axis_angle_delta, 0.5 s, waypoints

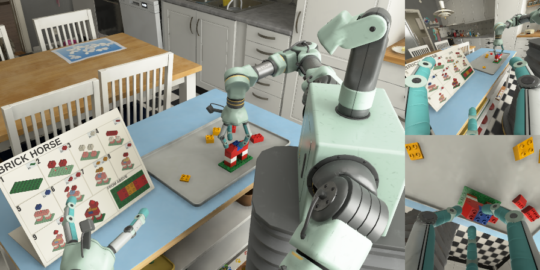R 301 -407 927, 0 0 -100, -64 -77 0, 45, tips 0 -31 146, 28 12 146, -27 14 146. L 487 232 1116, 11 -98 -14, -91 -16 38, 142, tips 0 82 147, 71 -41 147, -71 -41 147. Base. Camera 203 729 1676, 15 -83 -54, -98 -19 1

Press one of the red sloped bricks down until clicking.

right position: -1.2 -1.3 0.5; rotation: 0.97 -0.15 0.19 0.6; gripper: 4.9; thumb: 0.0 -0.1 0.0; index: 0.1 0.4 0.0; middle: -0.2 0.3 0.0
left position: -0.1 0.0 0.0; rotation: -0.38 -0.89 -0.25 0.1
base: 0.0 0.0 0.0
